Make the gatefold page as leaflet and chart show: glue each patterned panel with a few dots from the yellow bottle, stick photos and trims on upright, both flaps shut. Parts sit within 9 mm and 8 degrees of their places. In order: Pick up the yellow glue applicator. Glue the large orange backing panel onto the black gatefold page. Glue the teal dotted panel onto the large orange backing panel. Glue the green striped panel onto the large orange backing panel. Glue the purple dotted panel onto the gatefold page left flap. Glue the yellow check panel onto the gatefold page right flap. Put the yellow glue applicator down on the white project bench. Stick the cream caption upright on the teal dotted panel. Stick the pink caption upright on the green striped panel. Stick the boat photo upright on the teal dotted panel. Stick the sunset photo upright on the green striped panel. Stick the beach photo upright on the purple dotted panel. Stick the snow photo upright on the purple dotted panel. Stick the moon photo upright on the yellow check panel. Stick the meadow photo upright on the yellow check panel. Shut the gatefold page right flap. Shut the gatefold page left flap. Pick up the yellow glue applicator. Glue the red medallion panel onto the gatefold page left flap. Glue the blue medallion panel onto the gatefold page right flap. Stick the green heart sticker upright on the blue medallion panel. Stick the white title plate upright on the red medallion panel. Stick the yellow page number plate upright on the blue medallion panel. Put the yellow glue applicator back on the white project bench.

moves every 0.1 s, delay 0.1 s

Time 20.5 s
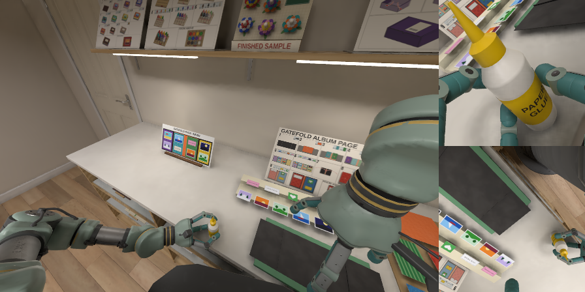C535 R552579279500600500402500520142t500418647i571541647m429541647e616545286 L496646321593521530530501405043t500534646i525486645m479484645e383595291 E511534

Lt500498500i498500500m498502500
L500501498i499499501m497502501
Lt500497500i498500500m499503500
Lt500494499i494503499m503505499
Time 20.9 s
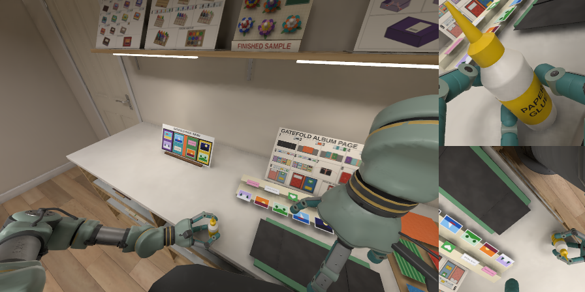C535 R552579279500600500402500520142t500418647i571541647m429541647e616545286 L496646321593521530530501405041t500533646i524486646m479484645e383595291 E511534

Lt500492498i492505497m506507497
L501501498t500485495i484510492m514512492
L501499498t500479491i479513487m520516487
L501493498t500480492i483511490m517515489
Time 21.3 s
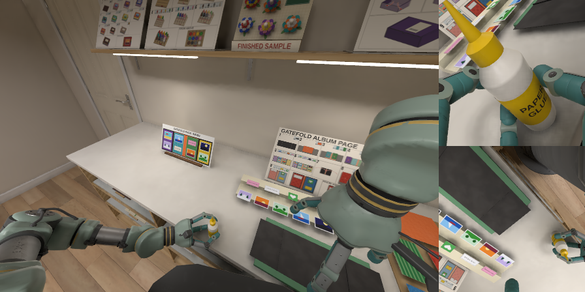C535 R552579279500600500402500520142t500418647i571541647m429541647e616545286 L496646321593521530530501405030t500530645i515490643m485486643e383596291 E511534

L500484498t500484494i488508494m512511493
L500473499t500512507i517489510m483490510
L501466499
L501461499
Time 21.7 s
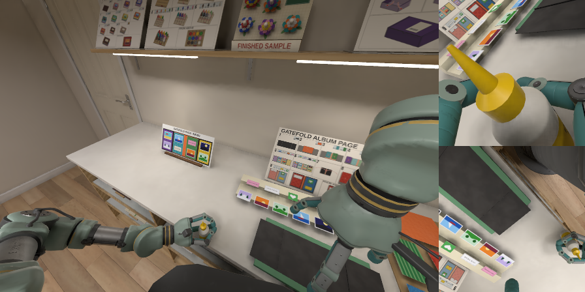C535 R552579279500600500402500520142t500418647i571541647m429541647e616545286 L495640321593521530531500405013t500518643i511494642m489494642e380593290 E511534

L501464498
L501476498
hold
hold
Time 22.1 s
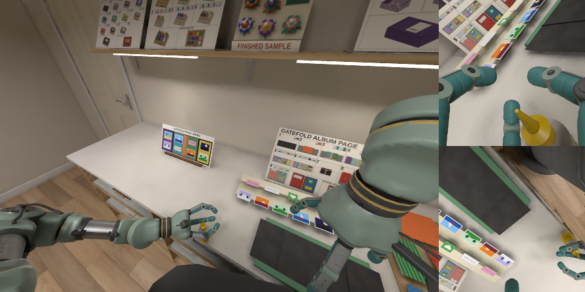C535 R552579279500600500402500520142t500418647i571541647m429541647e616545286 L496630321593521530530500405036t500526646i523487646m477487647e378588290 E511534

hold
Lt500504500i504498500m496498500
Lt500513500i511494500m489494500
Lt500520500i517490500m482490500
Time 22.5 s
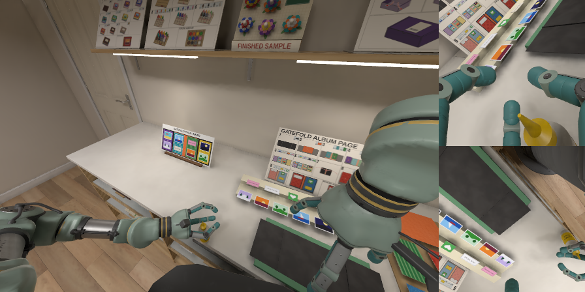C535 R552579279500600500402500520142t500418647i571541647m429541647e616545286 L496630320593521530530500405040t500528646i524486646m476486647e378588290 E511534

Lt500520500i517490500m483490500
hold
hold
hold
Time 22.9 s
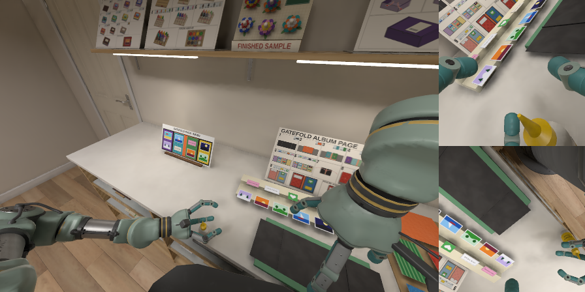C535 R552579279500600500402500520142t500418647i571541647m429541647e616545286 L496630320593521530530500405083t500550646i542476646m458476647e378588290 E511534

hold
hold
L499499497500503499500e500500500
L497501496500505500500e499499499
L493503497501507500500e499492503
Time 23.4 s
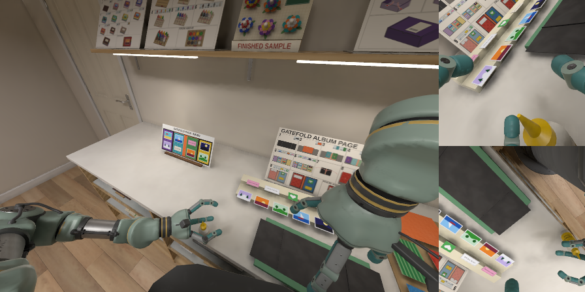C535 R552579279500600500402500520142t500418647i571541647m429541647e616545286 L495630320594520528528500404083t500550646i543476646m457475647e378588289 E511534

L491505495500509500500e500486508
L488506493500512500500e502477515
L487507491500514500500
L486507493500514500500
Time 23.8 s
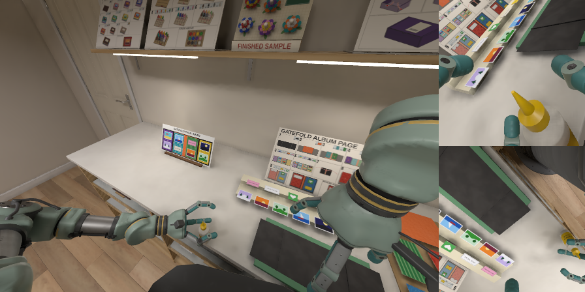C535 R552579279500600500402500520142t500418647i571541647m429541647e616545286 L492632318596520517517500401083t500550646i543475646m457475647e378581293 E511534

L487507495500515500500
L489508497499515501500
L493508499500515501500
L497508500500515501500
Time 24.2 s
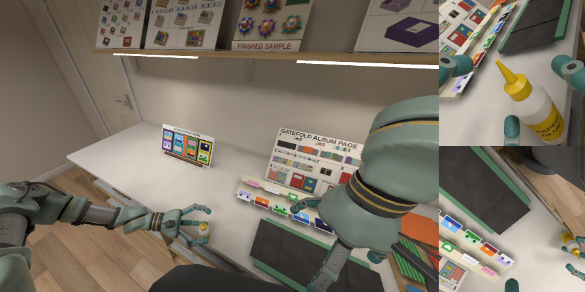C535 R552580279500600500402500520142t500418647i571541647m429541647e616545286 L487636316598521496496500400084t500550646i543475646m457475647e382575300 E511534

L500508500500516500500
L502508500500516500500
L503508500500515500500
L503507500500514500500
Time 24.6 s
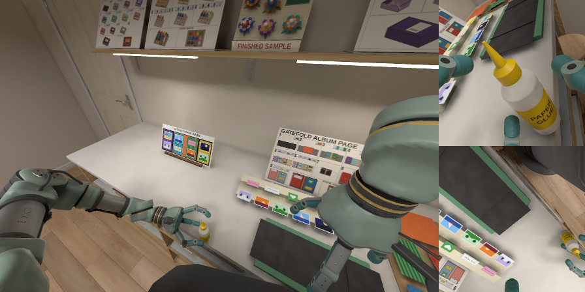C535 R552580279500600500402500520142t500418647i571541647m429541647e616545286 L486639316596520479479500402084t500550646i543475646m457475647e390573309 E511534

L502507500500513501500
L502506500500512501500
L502506500500512500500
L502505500500510500500
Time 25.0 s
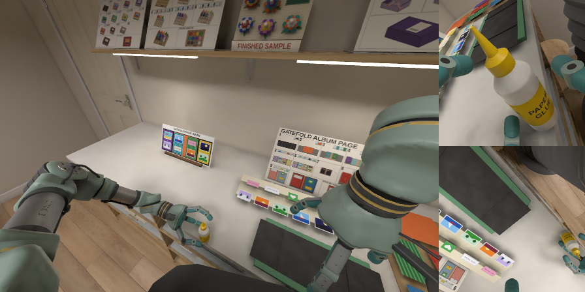C535 R552580278500600500402500520142t500418647i571541647m429541647e616545286 L487642316591521464463500407084t500550646i543475646m457475647e398574314 E511534

L502504499500509500500
hold
hold
Lm497499500
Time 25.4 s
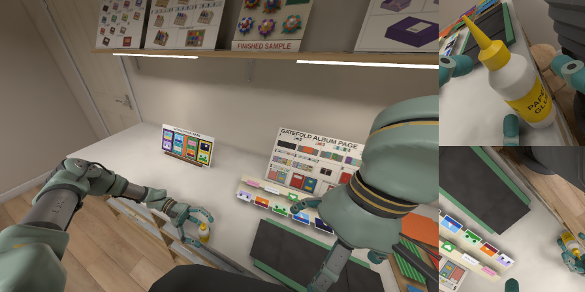C535 R552580278500600500402500520142t500418647i571541647m429541647e616545286 L487643316587521455454500411082t500550646i543475646m459475647e402575317 E511534

Lm496499500
hold
L501500499t500497500i498501500m499501500
L501501500t500496500i495502500m504504499
L501503501t500491499i489506499m510507498
L502504500t500483497i479512495m520512495
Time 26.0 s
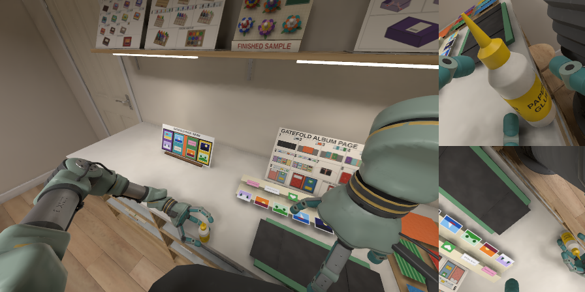C535 R552580278500600500402500520142t500418647i571541647m429541647e616545286 L487644317587521455454500411072t500546646i539478646m464478646e402575317 E511534

L501503499t500480496i476514493m522514493
L501502498t500500501i503498501m495498502
L500502498t500504502i509495504m489495504
L500502498t500504502i513494504m486494504
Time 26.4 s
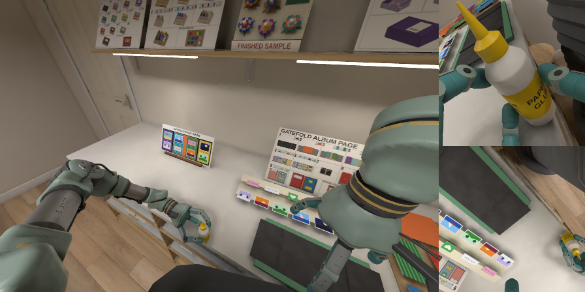C535 R552580278500600500402500520142t500418647i571541647m429541647e616545286 L487645317587521455454500411056t500539646i531481646m472482646e403576317 E511534

L500503499t500498501i502499502m493498502
L499503499t500498500i496503500m501503500
L499504499t500493498i489506497m507507497
Lt500498500i499501500m497501500
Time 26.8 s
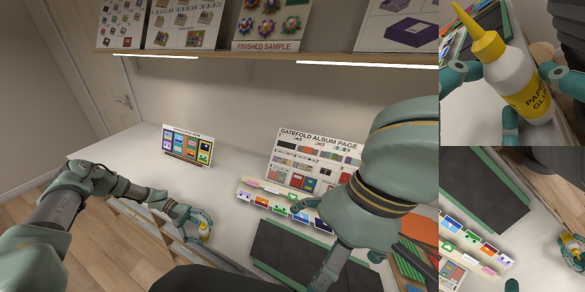C535 R552580279500600500402500520142t500418647i571541647m429541647e616545286 L487646317587522456454501411050t500536646i529483646m475483646e403576317 E511534

L500502498t500501500i499500500m496500500
Lt500498500i498501500m500503500
Lt500493499i491505498m505506498
Lt500487497i485509495m512510495
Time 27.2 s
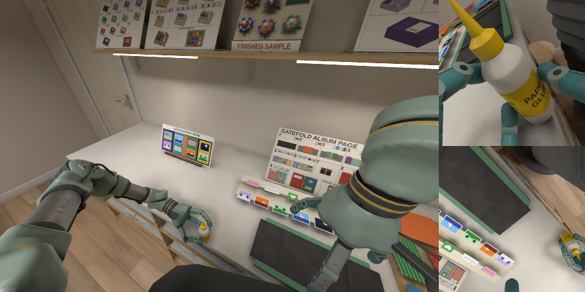C535 R552580279500600500402500520142t500418647i571541647m429541647e616545286 L487646317587522456454501411045t500534646i526485646m478484646e403576317 E511534

Lt500485495i483510493m516512492
L501501497t500489497i491507496m510510495
Li498505499m505509498
Lt500492498i504503501m499508500
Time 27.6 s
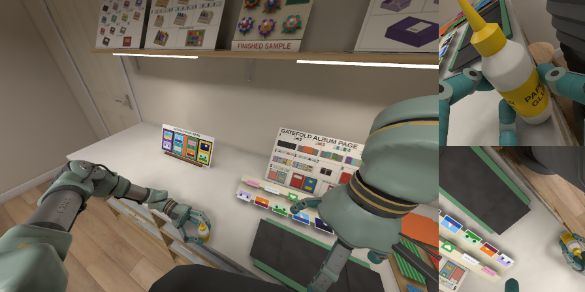C535 R552580278500600500402500520142t500418647i571541647m429541647e616545286 L487647317587521455454500411036t500534646i518487644m484485644e403577317 E511534

Lt500490497i502504500m499509499
Lt500483495i493509496m508514495
Lt500475490i483515489m516520488
hold
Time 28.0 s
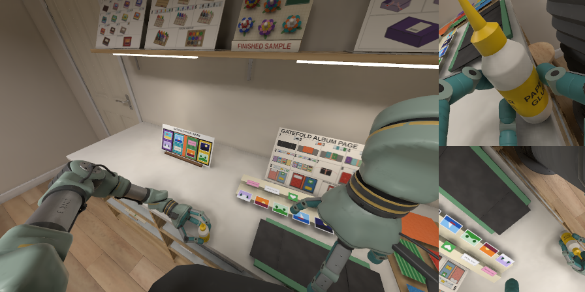C535 R552580278500600500402500520142t500418647i571541647m429541647e616545286 L487647317587521455454500411034t500534646i517488644m486486644e403577317 E511534

Lt500474490i485514491m515520489
Lt500476491i488513492m512520490
Li489513493m511520491
hold
Lt500477492i491513494m509520492
L501495500
L502489502i492512495m508520492
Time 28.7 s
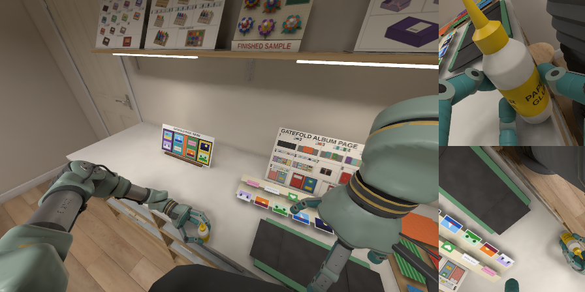C535 R552580278500600500402500520142t500418647i571541647m429541647e616545286 L487646317587521455454500411034t500534647i517489644m485487644e403577317 E511534

L504483506i493512495m508520492
L506479511t500477492i495511496
L509476516i496511496m508519492
L511474520t500477492i497511497m507519493
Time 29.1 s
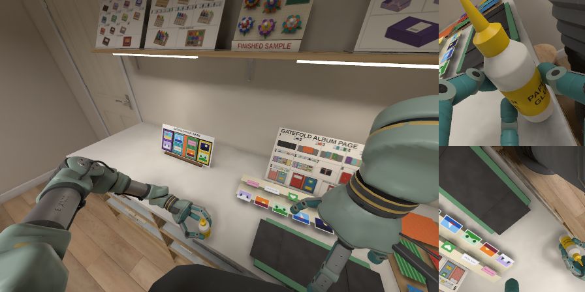C535 R552580278500600500402500520142t500418647i571541647m429541647e616545286 L490639321587521455454500411034t500535647i516489644m484488644e403573318 E511534

L512474520t500478492i498511497
L510477517m506519493
L507484510i499511497
hold
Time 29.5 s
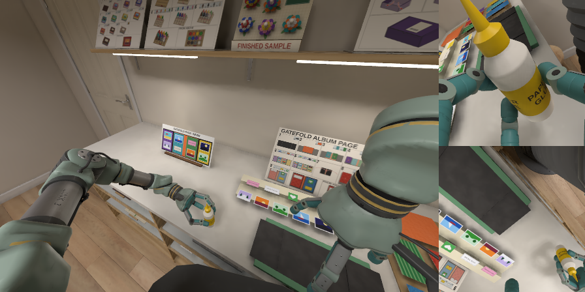C535 R552580278500600500402500520142t500418647i571541647m429541647e616545286 L493632327587521455454500411034t500535647i517490644m484488645e406568320 E511534

hold
hold
Lt500476491i499512497m507518493
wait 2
L500499498
hold
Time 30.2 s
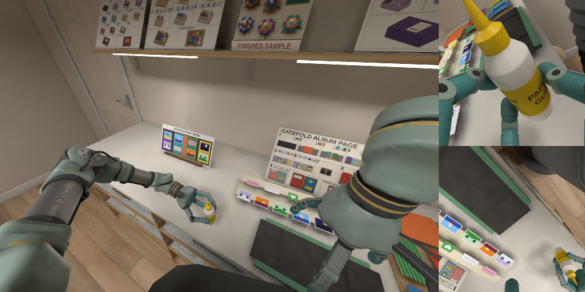C535 R552580278500600500402500520142t500418647i571541647m429541647e616545286 L493632327587521455454500411034t500536647i517490644m484488645e406568320 E511534

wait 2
E499500
E484505
Li500512497 E456516
E422528
E394538
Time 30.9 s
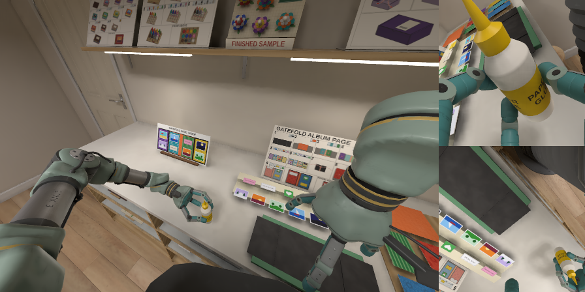C537 R547579283500600500401500511142t500418647i571541647m429541647e610544297 L483631326591521464463500407034t500536647i517490644m484488645e397567311 E506536

E381542
E387540
E411532
hold
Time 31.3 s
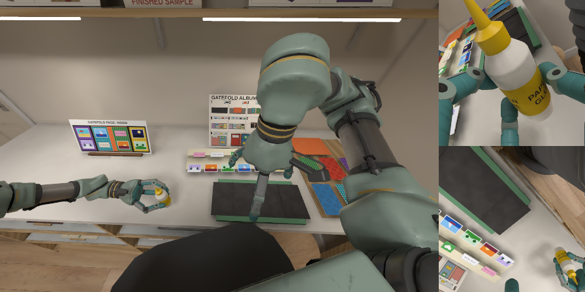C547 R513575300500600500408500460142t500418647i571541647m429541647e561540343 L436627307597521513513500401034t500536647i518490644m485488644e369563251 E476547

hold
hold
hold
hold
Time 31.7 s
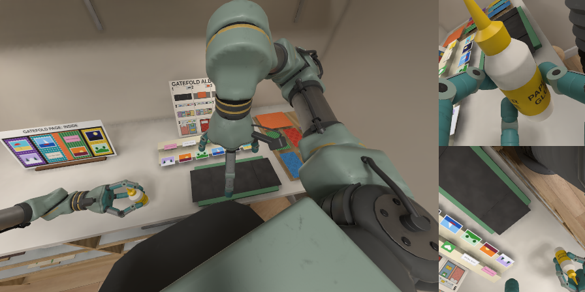C549 R506574301500600500412500452142t500418647i571541647m429541647e551540348 L430626301595521521522500402034t500536647i518490644m485488644e368563240 E471549

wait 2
L508491508500497496500
L515483517499493491500
L524473530497489485500
L529467538495486481500
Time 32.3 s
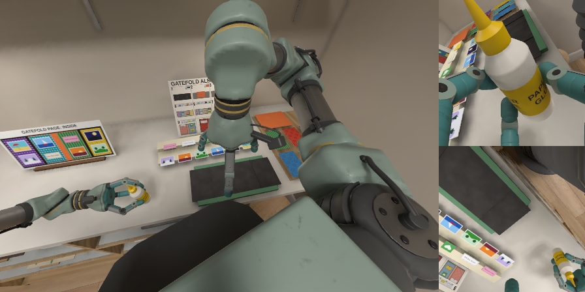C549 R506574301500600500412500452142t500418647i571541647m429541647e551540349 L433623305595514526527497404034t500536647i518490644m485488644e368565241 E471549

L533464546492483477500
L533464549489481474500
L531467550486480472500e513525515
L529471549483480471500
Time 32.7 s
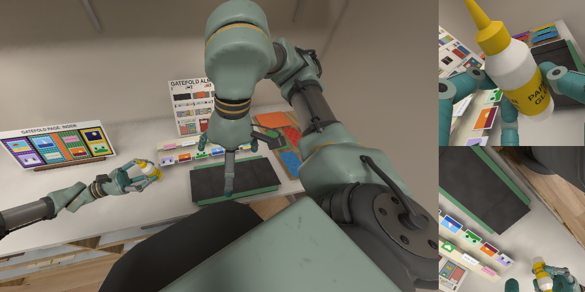C549 R506574301500600500412500452142t500418647i571541647m429541647e551540348 L444610323589491546543477413034t500536647i518490644m485488644e372572245 E471549

L527479546480481471500
L525486542478482472500
L524495536477484472500
L524501532475486473500
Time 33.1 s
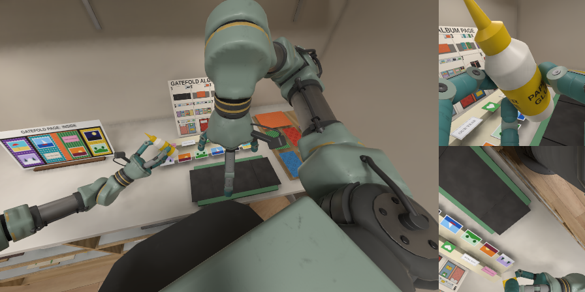C549 R506574301500600500412500452142t500418647i571541647m429541647e551539348 L454602342567477571545436437034t500536647i518490644m485488644e378584249 E471549

L526508527474488473500e526538509
L529513522473491473500e528535511
L532519516472493473500e529531512
L536522511471495473500e529525514
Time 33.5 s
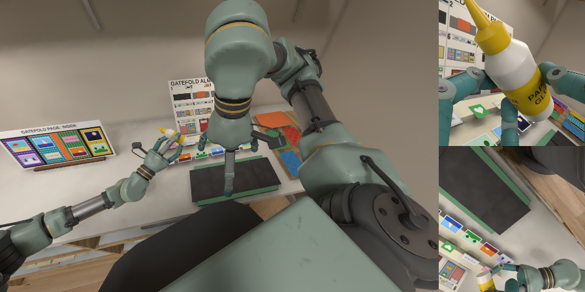C549 R506574301500600500412500452142t500418647i571541647m429541647e551539348 L463607352550484585523408469034t500536647i518490644m485488644e387597252 E471549

L539524506470497474500e528517517
L542525502470498474500e527512519
L546525496470500474500
L549523492471502474500
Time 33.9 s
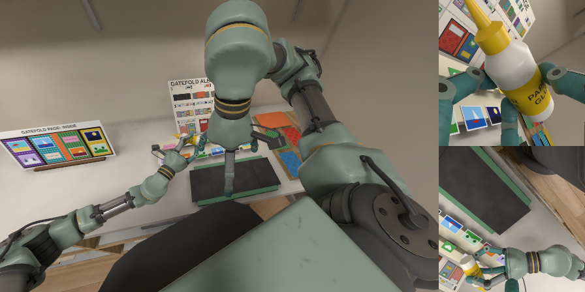C549 R506574301500600500412500452142t500418647i571541647m429541647e551540348 L478617354545501589491401506034t500536647i518490644m485488644e397603258 E471549

L552521487471504473500
L554518484471505473500
L556513479472506473500
L557509477473507473500
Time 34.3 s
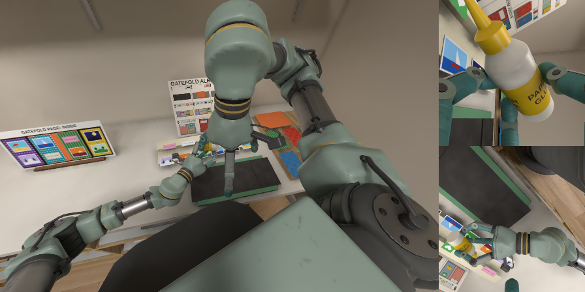C549 R506574301500600500412500452142t500418647i571541647m429541647e550540348 L495624349552515584464414537034t500536647i518490644m485488644e407607263 E471549

L557504474474508473500
L554499474475509473500
L547496476479508477500
L536495480484507481500
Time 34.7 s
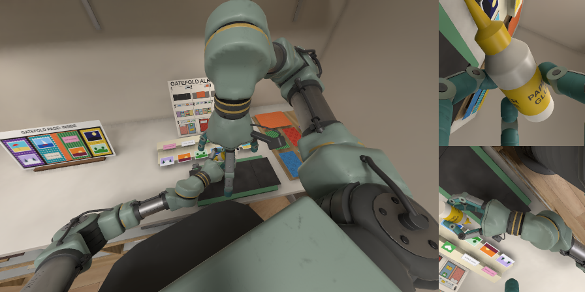C549 R506574301500600500412500452142t500418647i571541647m429541647e550540348 L518626339567521571444452567034t500536647i518490644m485488644e416611265 E471549

L521496487491504489500
L509497493496502495500
hold
hold
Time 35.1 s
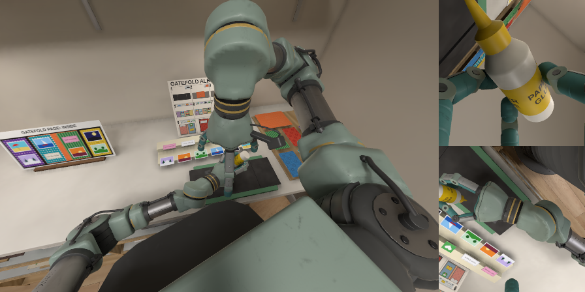C549 R506574301500600500412500452142t500418647i571541647m429541647e550540348 L524626336572519567442463573034t500536647i518490644m485488644e418613266 E471549

hold
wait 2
L498498499
hold
hold
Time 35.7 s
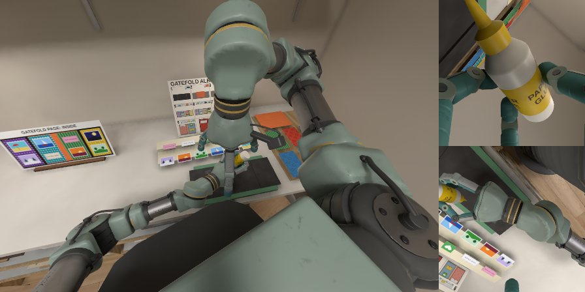C549 R506574301500600500412500452142t500418647i571541647m429541647e550540348 L523626336572520567442463573034t500536647i518490644m485488644e418612266 E471549

hold
L494504496
L489510494
L485514493500500499500
L486512493
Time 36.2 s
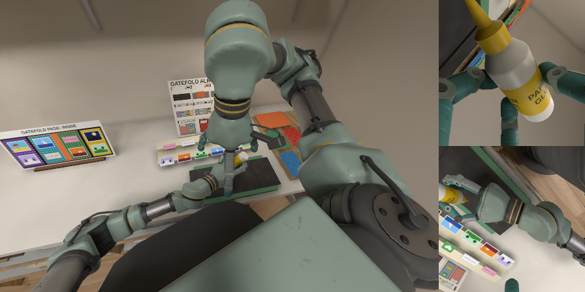C549 R506574301500600500412500452142t500418647i571541647m429541647e550540348 L520629335572519567442463573034t500536647i518490644m485488644e416614263 E471549

L488511495
L491508497
L494505499
hold
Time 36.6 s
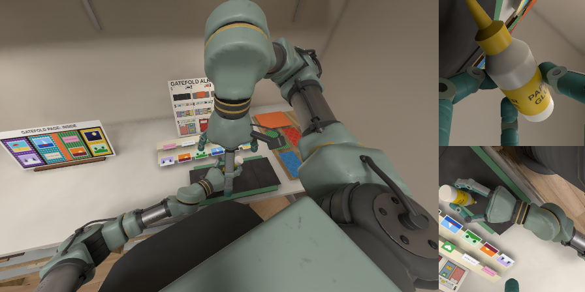C549 R506574302500600500412500452142t500418647i571541647m429541647e551540348 L517632334572519567442463573034t500536647i518491644m485488644e414616259 E471549

L499501499t500474490i499510498m507519493
hold
L503496498
L507492495
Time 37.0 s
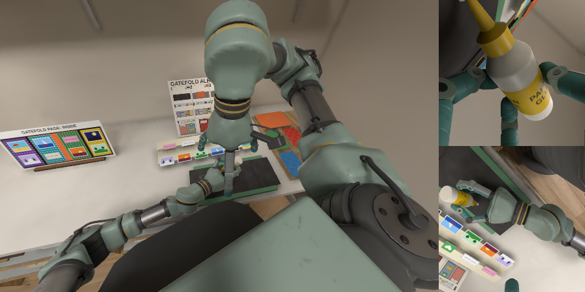C549 R506574302500600500412500452142t500418647i571541647m429541647e550540348 L517632334572519567442463573034t500536647i518491644m485488645e414616260 E471549

L513489479
L516490461
L514495448t500475491m506518493
L508500448
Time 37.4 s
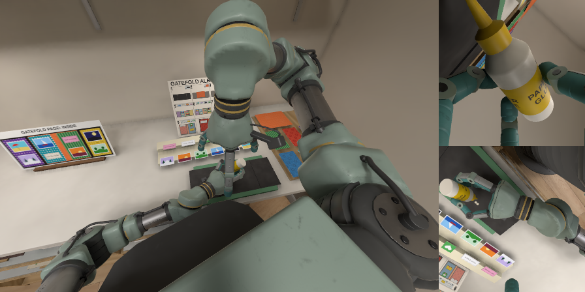C549 R506574301500600500412500452142t500418647i571541647m429541647e550540348 L521630326572519567442464573034t500536647i518491645m485488645e415619255 E471549

L501506464
L495509483
L494506497t500476491m505517493
L496503500
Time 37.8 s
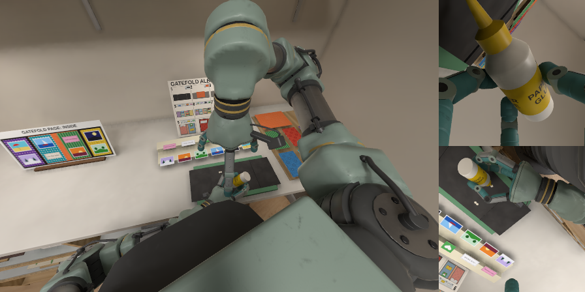C549 R506574302500600500412500452142t500418647i571541647m429541647e551540349 L521632315572519567442464573034t500536647i518491644m485488645e414624249 E471549

Li500509498
L500500499
L503496499t500475491i499509498m506518493
L508492499
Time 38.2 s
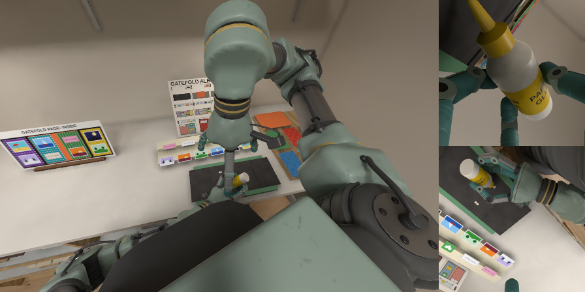C549 R506574302500600500412500452142t500418647i571541647m429541647e550540349 L521632315572519567442463573034t500536647i518491644m485488644e414623249 E471549

L524489502
L536489505
L532492505
hold
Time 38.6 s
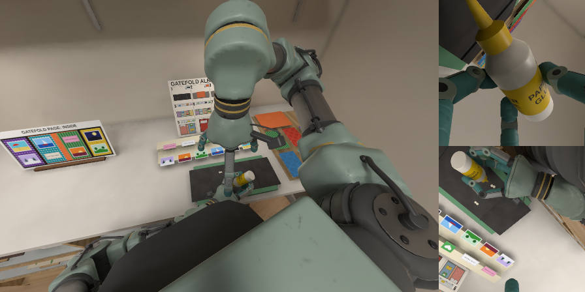C549 R506574302500600500412500452142t500418647i571541647m429541647e551540348 L530629316572519567442464573034t500536647i518491645m485488644e424624254 E471549

L503498499
L499498498
hold
L502498499
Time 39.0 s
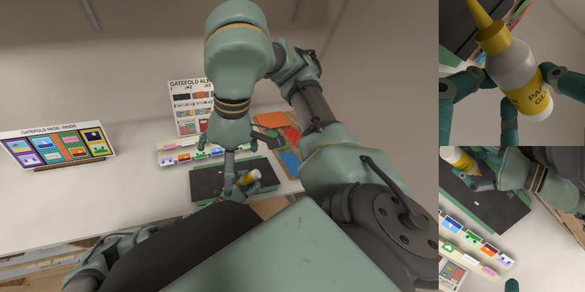C549 R506574302500600500412500452142t500418647i571541647m429541647e550540348 L532629316572519567442464573034t500536647i518491645m485488644e424624254 E471549

L516499503
L532499506
L541501509
L539503508
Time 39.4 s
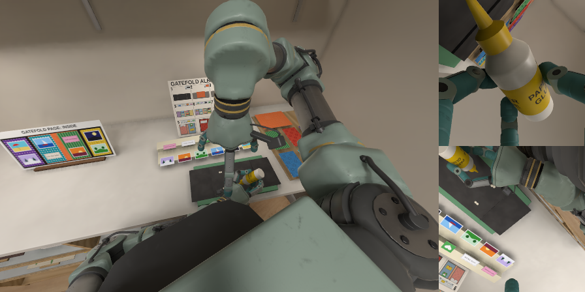C549 R506574302500600500412500452142t500418647i571541647m429541647e551540348 L540629318572519567442464573034t500536647i518491645m485488644e433625257 E471549

L522507505
L504508502
L494506499
hold
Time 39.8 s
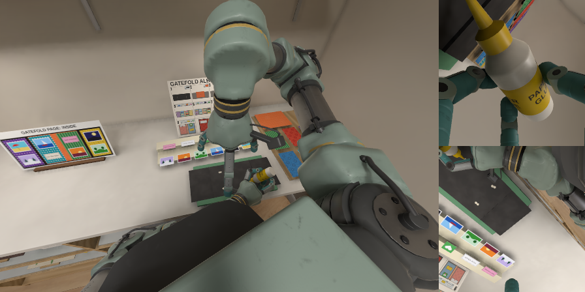C549 R506574302500600500412500452142t500418647i571541647m429541647e549540348 L546632320572519567442464573034t500536647i518491644m485488644e438626257 E471549

hold
L501500499
L504496499
L505492502
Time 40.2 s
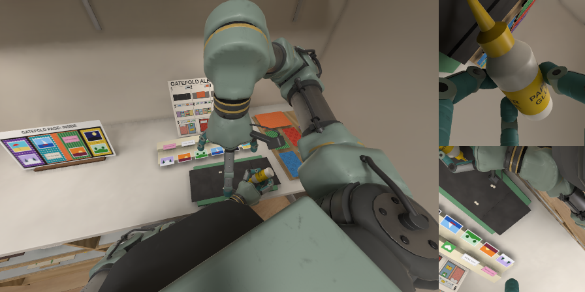C549 R506574302500600500412500452142t500418647i571541647m429541647e550540349 L546632321572519567442463573034t500536647i518491644m485488644e438626257 E471549

L503489517
L498490535
L491495549
L486500549
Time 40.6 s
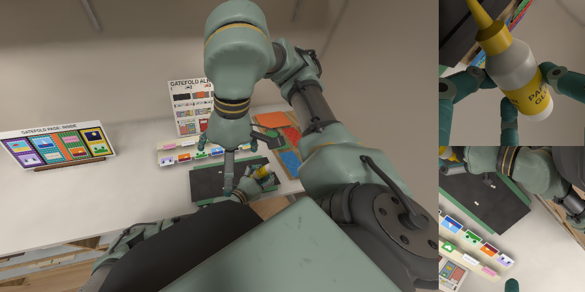C549 R506574302500600500412500452142t500418647i571541647m429541647e550540349 L547630329572519567442464573034t500536647i518491645m485488644e439621264 E471549

L484506534
L487507515t500476491m505518494
L492506501
hold
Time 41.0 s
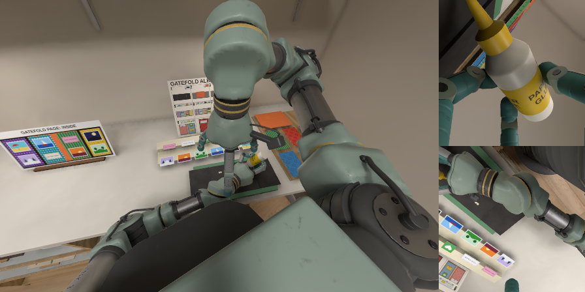C549 R506574301500600500412500452142t500418647i571541647m429541647e550539348 L542632340572519567442464573034t500536647i518491644m485488645e438618267 E471549

hold
L500498498
L503486499
L506473499
